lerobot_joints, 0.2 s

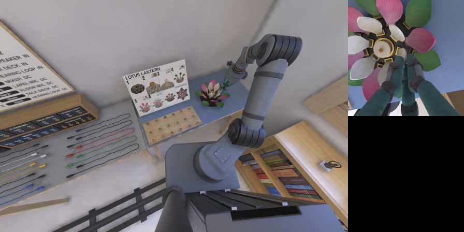R joints 56 -38 36 97 -5 47 97, 565 -233 105, 14 5 -99, 74 -67 7, 8. Torso joints 690. Base. Head -4 61. Camera 6 164 758, 48 -3 -88, -7 -100 0
{"j1.pos": 55.6, "j2.pos": -38.2, "j3.pos": 36.4, "j4.pos": 96.5, "j5.pos": -4.7, "j6.pos": 47.2, "j7.pos": 97.1, "grip.pos": 7, "t1.pos": 690.4, "forward.pos": 0.0, "left.pos": 0.0, "turn_left.pos": 0.0, "pan.pos": -4.0, "tilt.pos": 61.1}

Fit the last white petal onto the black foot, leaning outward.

{"j1.pos": 56.0, "j2.pos": -38.4, "j3.pos": 36.7, "j4.pos": 96.7, "j5.pos": -3.7, "j6.pos": 46.6, "j7.pos": 96.4, "grip.pos": 15, "t1.pos": 690.4, "forward.pos": 0.0, "left.pos": -0.1, "turn_left.pos": 0.0, "pan.pos": -4.2, "tilt.pos": 61.0}
